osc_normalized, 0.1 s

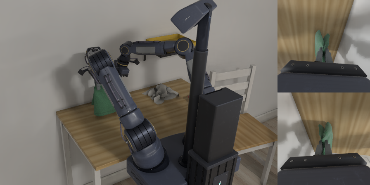R 595 39 200, 20 21 -96, -98 4 -20, 7. L 596 154 200, 21 -13 -97, 98 3 20, 8. Base. Camera -839 767 985, 75 -46 -47, -52 -86 2

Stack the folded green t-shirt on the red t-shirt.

[-0.024, -0.052, 0.054, 0.000, 0.000, 0.000, 0.88, -0.020, -0.051, 0.053, 0.000, 0.000, 0.000, 0.89, 0.000, 0.000, 0.000]
